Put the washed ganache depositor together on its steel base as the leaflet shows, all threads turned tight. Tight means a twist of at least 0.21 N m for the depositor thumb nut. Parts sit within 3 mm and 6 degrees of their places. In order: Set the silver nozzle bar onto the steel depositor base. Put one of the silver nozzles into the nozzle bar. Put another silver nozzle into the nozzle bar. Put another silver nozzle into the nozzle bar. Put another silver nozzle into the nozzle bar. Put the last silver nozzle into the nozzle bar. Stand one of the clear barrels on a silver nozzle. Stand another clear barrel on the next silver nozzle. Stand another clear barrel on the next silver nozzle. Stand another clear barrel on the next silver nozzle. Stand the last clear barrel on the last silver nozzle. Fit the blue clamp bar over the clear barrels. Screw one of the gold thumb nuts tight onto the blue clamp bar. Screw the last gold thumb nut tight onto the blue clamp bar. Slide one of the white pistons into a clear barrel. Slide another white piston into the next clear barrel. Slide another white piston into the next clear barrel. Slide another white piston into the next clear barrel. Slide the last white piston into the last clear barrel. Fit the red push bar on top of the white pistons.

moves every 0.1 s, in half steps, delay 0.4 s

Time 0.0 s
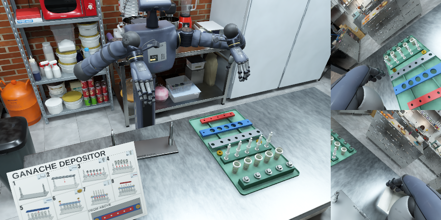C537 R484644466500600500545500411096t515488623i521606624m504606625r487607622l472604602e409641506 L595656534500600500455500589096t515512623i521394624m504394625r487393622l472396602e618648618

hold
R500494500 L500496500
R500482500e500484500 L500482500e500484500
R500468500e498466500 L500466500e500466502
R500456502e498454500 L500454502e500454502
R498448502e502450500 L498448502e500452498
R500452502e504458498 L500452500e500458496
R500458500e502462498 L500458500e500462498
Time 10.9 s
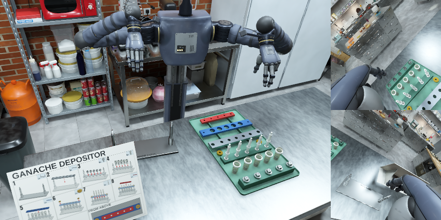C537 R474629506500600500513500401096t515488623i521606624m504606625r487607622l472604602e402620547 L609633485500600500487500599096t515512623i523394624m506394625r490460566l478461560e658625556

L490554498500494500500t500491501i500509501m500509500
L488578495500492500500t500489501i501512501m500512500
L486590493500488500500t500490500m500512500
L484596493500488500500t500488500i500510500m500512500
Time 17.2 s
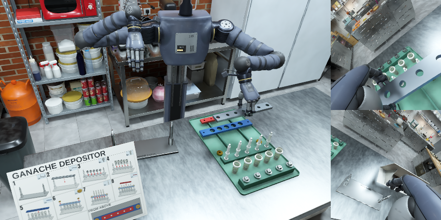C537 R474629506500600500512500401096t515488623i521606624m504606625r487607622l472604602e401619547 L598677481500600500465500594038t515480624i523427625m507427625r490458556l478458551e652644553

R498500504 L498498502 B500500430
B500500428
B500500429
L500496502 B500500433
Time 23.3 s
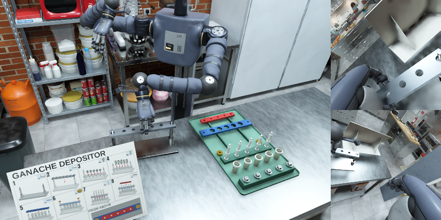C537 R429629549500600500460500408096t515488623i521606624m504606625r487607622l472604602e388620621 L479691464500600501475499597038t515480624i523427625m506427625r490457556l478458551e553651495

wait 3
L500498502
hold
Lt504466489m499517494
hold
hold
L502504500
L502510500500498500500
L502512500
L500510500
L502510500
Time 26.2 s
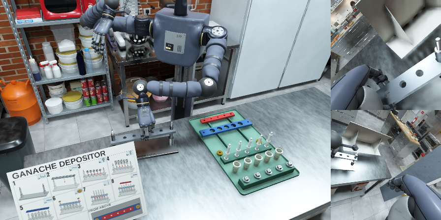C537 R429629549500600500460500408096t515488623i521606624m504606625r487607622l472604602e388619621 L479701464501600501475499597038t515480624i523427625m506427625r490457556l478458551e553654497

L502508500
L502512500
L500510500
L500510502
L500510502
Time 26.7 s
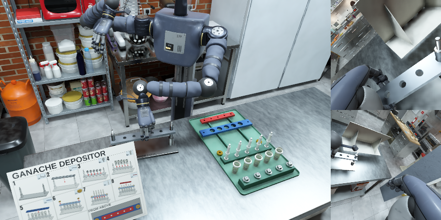C537 R429629549500600500460500408096t515488623i521606624m504606625r487607622l472604602e388619621 L479702464500600501475499597038t515480624i523427625m506427625r490457556l478458551e553654497

L500506500
hold
hold
L502502500500502500500
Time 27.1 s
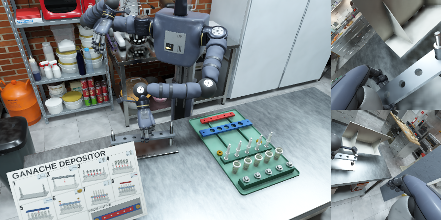C537 R429629549500600500460500408096t515488623i521606624m504606625r487607622l472604602e388619621 L479705464500600501475499597038t515480624i523427625m506427625r490457556l478458551e553656497

L502510500
L502514500
L500512500
L500512500
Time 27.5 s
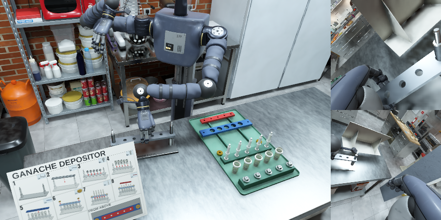C537 R429629549500600500460500408096t515488623i521606624m504606625r487607622l472604602e388619621 L479706464500600501475499597038t515480624i523427625m506427625r490457556l478458551e553656498

L500512500
hold
hold
hold
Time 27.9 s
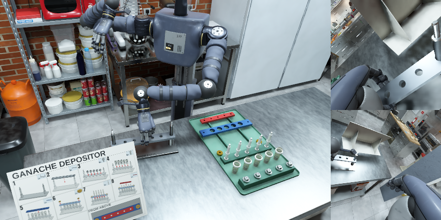C537 R429629549500600500460500408096t515488623i521606624m504606625r487607622l472604602e388619621 L479709464500600501476499597038t515480624i523427625m506427625r490457556l478458551e553658498

hold
Lt502466489i499517496
L500500500t501482496i500509498m500509497
Lt501500500i499500500m500501500
L500498500t500501500i500498500m500499500
L500496502t500502500i500497500m500497500
L500496502t500503500i500496500m500496500
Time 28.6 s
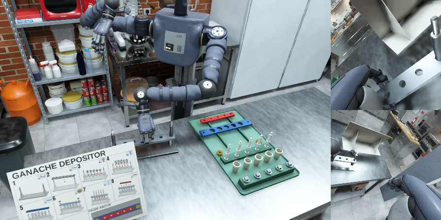C537 R429629549500600500460500408096t515488623i521606624m504606625r487607622l472604602e388619621 L479711464500600501476499597038t515480624i524427625m506427625r490457556l478458551e553658499

L502496500t500508500i500493500m500492500r500501502l500501501
L502480500m500494500r500503503l501503503
L500454500t500504500r500502506l500501504
L500430500i500499500r500501504l500500505
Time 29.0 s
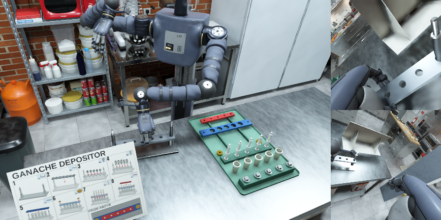C537 R429629549500600500460500408096t515488623i521606624m504606625r487607622l472604602e388619621 L479710464500600501476499597044t515483625i523424625m506424625r490457556l478458551e553658499

L502410500t500499500l501501504e499458482
L510400498i500501500m500501500r500500502l501501504e505450478
L524402495r500500502l501501503e517454479
L550420492t500498500r500500504e541468480
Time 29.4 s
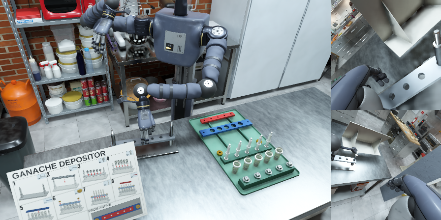C537 R429629549500600500460500408096t515488623i521606624m504606625r487607622l472604602e388619621 L479703464500600501476499597057t515490625i523418626m506418626r490460561l478460554e553656498

L579448488500498500500t500491499i500504500m500504499r500500501l500500499e567484483
L597474483t500499500i500501500m500501500r500500502l500500501e587496488
L603490481500498500500t500490499i500506499m500506499r500500499l500500499e596500495
L605498481500498500500t500499500i500503500m500503500r500500501l500500501e600498501
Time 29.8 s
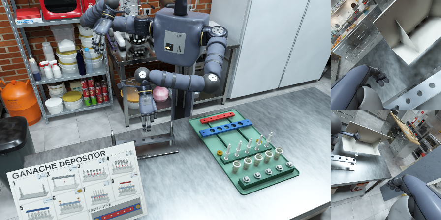C537 R429629549500600500460500408096t515488623i521606624m504606625r487607622l472604602e388619621 L482682463500600501476499597055t515489625i523418626m506418626r490460564l479461559e555647493

L603502483t500494500i500503500l501500500e600498507
L603504483500498500500t500502500m500501500e599500515
L603504483m500501500e597494521
L605504483500498500500t500502500i500501500
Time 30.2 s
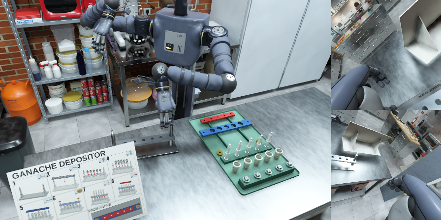C537 R429629549500600500460500408096t515488623i521606624m504606625r487607622l472604602e388619621 L504677460500600500474500597043t515481624i523423625m506423625r490460565l478461559e574645491

L605506483500496500500
L605508483t500498500i500501500m500501500
L603508481t500493500i500503500m500503500r500500498l500500499
L603508481500498500500t500498500i500501500m500501500r500499500l499500500
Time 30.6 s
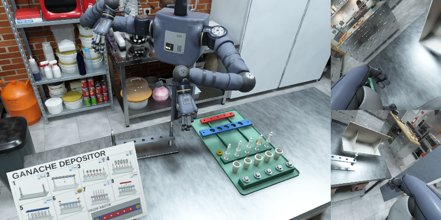C537 R429629549500600500460500408096t515488623i521606624m504606625r487607622l472604602e388619621 L527678456499600500473500596042t515482624i523424625m506424625r490460566l479461559e596644494

L603510483500496500500t500502500i500499500r500500501l500500501e576468548
L603510483l500500501
L603510483500498500500
L603512483
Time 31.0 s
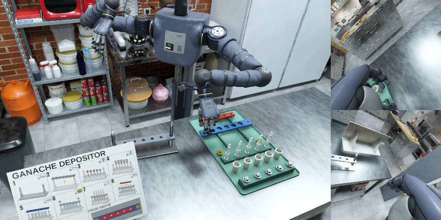C537 R429629549500600500460500408096t515488623i521606624m504606625r487607622l472604602e388619621 L550680452499600500471500596037t515478624i523427625m506426625r490460565l479461559e617642502

L603510483500498500500
L603510483500496500500
L603510483
L605510483
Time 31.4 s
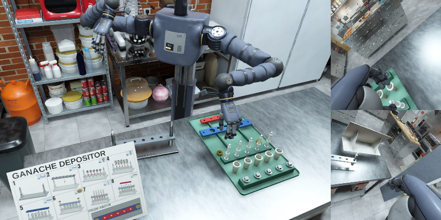C537 R429629549500600500460500408096t515488623i521606624m504606625r487607622l472604602e388619621 L573682448499600500470499595041t515481624i523425625m506426625r490460566l478461560e633635514

L605510483498498498500
L603510483498496498500
L603512483
L603510481500498500500
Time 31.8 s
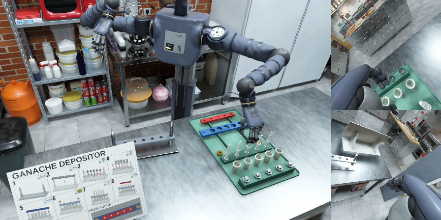C537 R429629549500600500460500408096t515488623i521606624m504606625r487607622l472604602e388619621 L596684444499600501468499595041t515481624i523425625m506426625r490460566l478461560e643628525

L603510481
L603512483500498500500
L603514485500496500500
L589528486
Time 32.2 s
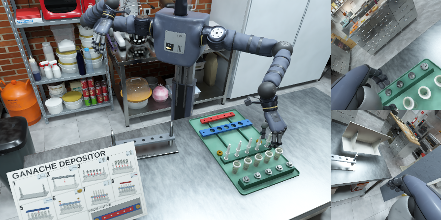C537 R429629549500600500460500408096t515488623i521606624m504606625r487607622l472604602e388619621 L619687440500600500466500594041t515481624i523425625m506426625r490460566l478461560e647622533

L565556489498498500500
L536572492
L514568497
L502546500
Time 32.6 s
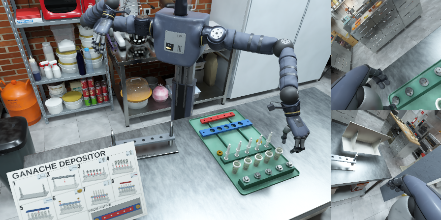C537 R429629549500600500460500408096t515488623i521606624m504606625r487607622l472604602e388619621 L641690436500600501464499593041t515481624i523425625m506426625r490460566l478461560e649620536

L498520502
hold
hold
hold
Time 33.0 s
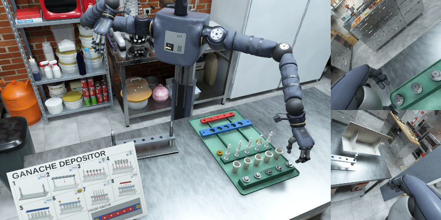C537 R429629549500600500460500408096t515488623i521606624m504606625r487607622l472604602e388619621 L648704435499600500464500593041t515481624i523425625m506426625r490460566l478461560e647624532

L500518500
L502538502
L502544502
L500538502
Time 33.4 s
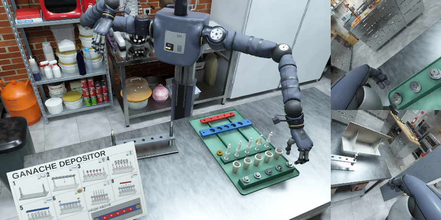C537 R429629549500600500460500408096t515488623i521606624m504606625r487607622l472604602e388619621 L648705435500600500464500593041t515481624i523425625m506426625r490460566l478461560e647625532

L500528500t500495500i500502500m500502500r500500499l501500499
L500520500t500498500m500501500r500500499l501500500
L500510500t500495500i500503500m500502500l500500499
Lt500501500i500501500m500500501r500500501l500500501
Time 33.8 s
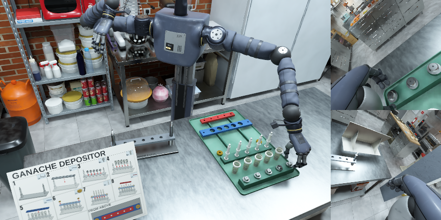C537 R429629549500600500460500408096t515488623i521606624m504606625r487607622l472604602e388619621 L649713436500600500464500593041t515481624i523425625m506426625r490460566l478461560e646627530

hold
Lt500497500i500504500m500504500
Li500505500m500506500
Li500505500m500506500l500500499
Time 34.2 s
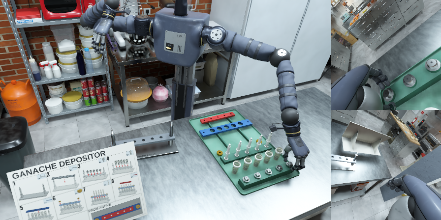C537 R429629549500600500460500408096t515488623i521606624m504606625r487607622l472604602e388619621 L649716436500600500464500593035t515477624i523427625m506427625r490460566l479461559e645630529

Lt500496500i500505500m500505500
Li500505500m500506500
Lt499499500i500505500m500506500
Lt500496499i500502499m500502499r500500499
Lt501489497i499503498m500503497r500500497l501499498
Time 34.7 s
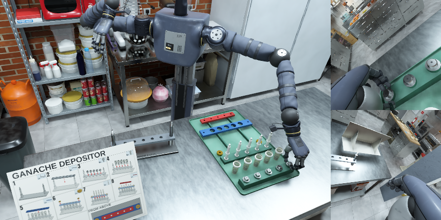C537 R429629549500600500460500408096t515488623i521606624m504606625r487607622l472604602e388619621 L649716436500600500464500593027t516475624i523432625m506432626r490460567l479461560e645630529

Lt501484496i499505498m500505497
Lt501486496r500500497l501500497
Li499507499m500507498r500500497l500500498
Li499507498r500500497l500500498
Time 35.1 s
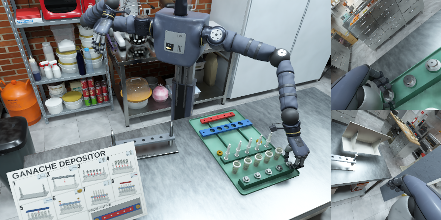C537 R429629549500600500460500408096t515488623i521606624m504606625r487607622l472604602e388619621 L649716435500600500464500593024t515474624i524435625m506436626r490460566l478461559e645630529

Lm500508497r500500497l500500498
L500496502
L500470502r500499497l500499498
L500438500
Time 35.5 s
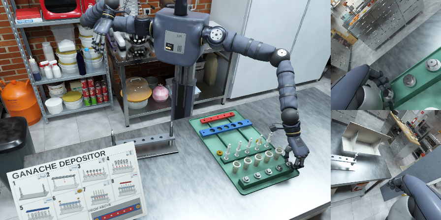C537 R429629549500600500460500408096t515488623i521606624m504606625r487607622l472604602e388619621 L649716436500600500464500593022t516472624i524435625m506435626r490460562l479460556e645630529

L498412500r500499498l500499498
L496398502
L484394503500502500500r500499498l500499498
L468400504500506500500
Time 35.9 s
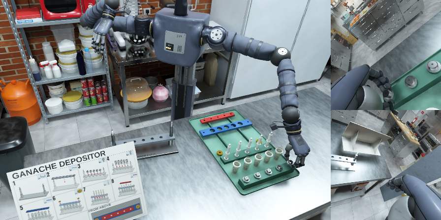C537 R429629549500600500460500408096t515488623i521606624m504606625r487607622l472604602e388619621 L649712436500600500464500593022t516473624i523435625m506436625r490460559l478460553e645628530

L440424507502508500500
L411450510502512500500t501487497r499498499
L397470511500514500500
L393482513500514500500
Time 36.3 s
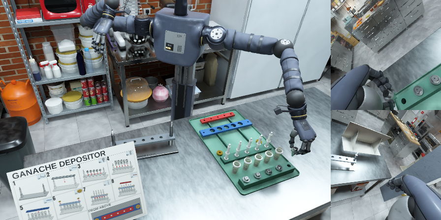C537 R429629549500600500460500408096t515488623i521606624m504606625r487607622l472604602e388619621 L646690436500600499465501594022t516473624i523435625m506436625r490459557l478459551e648620535

L391490513500514502500
L393490513500516502500
L393490513502516500500
L391488513502514500500
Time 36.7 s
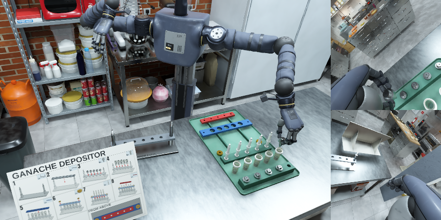C537 R429629549500600500460500408096t515488623i521606624m504606625r487607622l472604602e388619621 L627680438501600500474501596022t516473624i523435625m506436625r490457556l478458551e649618537

L391488513500514500500
L391488513500516500500e474526457
L393490513500516500500e466526452
L393488513500516502500e460528450
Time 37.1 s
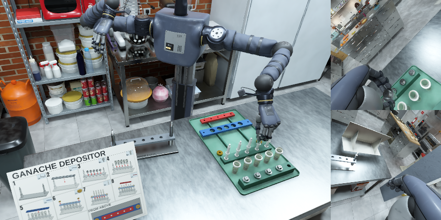C537 R429629549500600500460500408096t515488623i521606624m504606625r487607622l472604602e388619621 L603678441500600500485500599022t516473624i523435625m506436625r490457556l478458551e647622532

L393490515502514502500e458528450
L393488513500514500500
L391490513500516500500
L391490513500516500500
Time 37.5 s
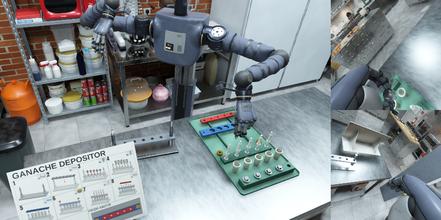C537 R429629549500600500460500408096t515488623i521606624m504606625r487607622l472604602e388619621 L579675444500600500496500600022t516473624i523435625m506436625r490457556l478458551e641629523

L391490513500514500500
L393490515500514500500
L393492515500514500500e424512454
L391494513500514502500
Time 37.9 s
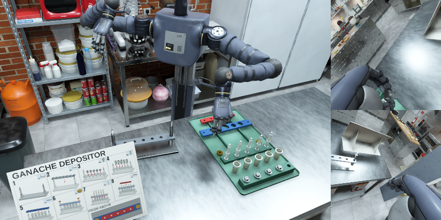C537 R429629549500600500460500408096t515488623i521606624m504606625r487607622l472604602e388620621 L555673447500600500508500600022t516473624i523435625m506436625r490457556l478458551e630635511

L391494513500516502500
L393496515500516500500
L393494513500514500500
L391496513500514500500e411498476
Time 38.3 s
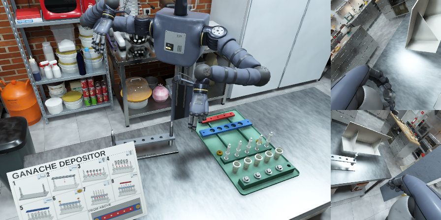C537 R429629549500600500460500408096t515488623i521606624m504606625r487607622l472604602e388619621 L531671450500600500519500598022t516473624i523435625m506436625r490457556l478458551e614640500

L391498515498516500500
L393500515498516502500
L393500515500514502500
L393498513500514500500
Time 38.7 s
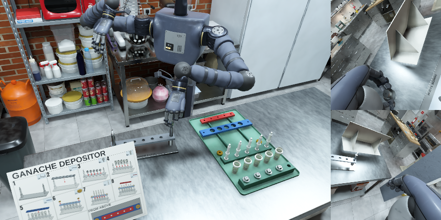C537 R429629549500600500460500408096t515488623i521606624m504606625r487607622l472604602e388619621 L507670452500600501530499596022t516473624i523435625m506436625r490457556l478458551e594642493

L393500513500514500500
L395508513498514502500e411492510
L407532513498512502500e425500514
L425558510500510502500
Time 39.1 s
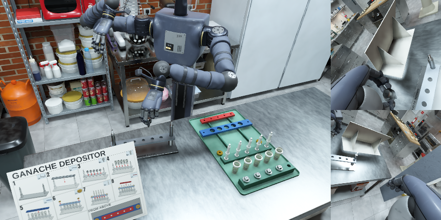C537 R429629549500600500460500408096t515488623i521606624m504606625r487607622l472604602e388619621 L483670455500600500541499591022t516473624i523435625m506436625r490457556l478458551e574642490

L458584504500506502500
L486596501
L500588500
L504566500
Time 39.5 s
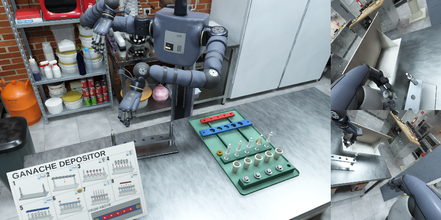C537 R429629549500600500460500408096t515488623i521606624m504606625r487607622l472604602e388619621 L461675458501600500549499587022t516473624i523435625m506436625r490457556l478458551e554640492

L502536500
hold
hold
hold
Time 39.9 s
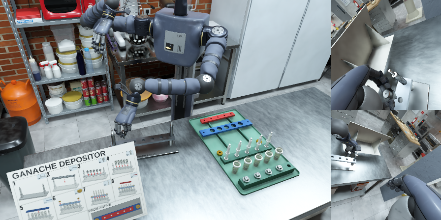C537 R429629549500600500460500408096t515488623i521606624m504606625r487607622l472604602e388619621 L457694459500600500551500586022t516473624i523435625m506436625r490457556l478458551e549649496

hold
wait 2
L502500500
hold
hold
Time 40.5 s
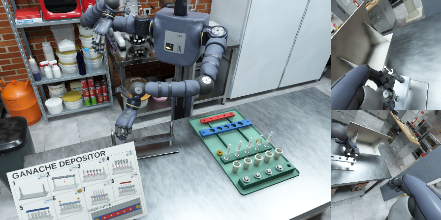C537 R429629549500600500460500408096t515488623i521606624m504606625r487607622l472604602e388619621 L457697459500600500551500586022t516473624i523435625m506436625r490457556l478458551e550652497

hold
L500502500
L500504500
L500508500
L500510500
L502512500
L502514502498500500500
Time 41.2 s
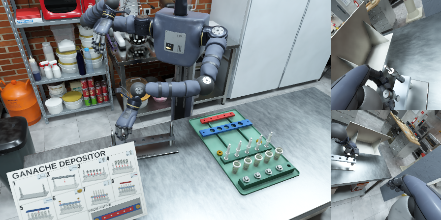C537 R429629549500600500460500408096t515488623i521606624m504606625r487607622l472604602e388619621 L458697458500600500551500586022t516473624i523435625m506436625r490457556l478458551e550652497

L502526500e500506502
L500536500e498508504
L500530500
L500518500
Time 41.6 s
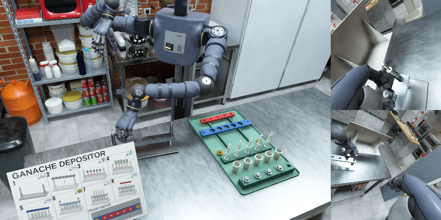C537 R429629549500600500460500408096t515488623i521606624m504606625r487607622l472604602e388619621 L458700458500600500551500586022t516473624i523435625m506436625r490457556l478458551e550653497

hold
hold
hold
Lt501493499i500503500m500503499
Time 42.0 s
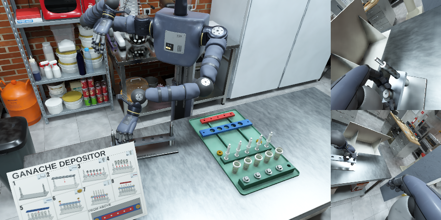C537 R429629549500600500460500408096t515488623i521606624m504606625r487607622l472604602e388619621 L458706458500600499551501586022t516473624i523435625m506436625r490457556l478458551e550655498

Lt500501500i500501500m500501500
L500498500t500501500i500499500m500498500
L500496500t500502500i500497500m500497500
L500494502t500503500i500496500m500496500
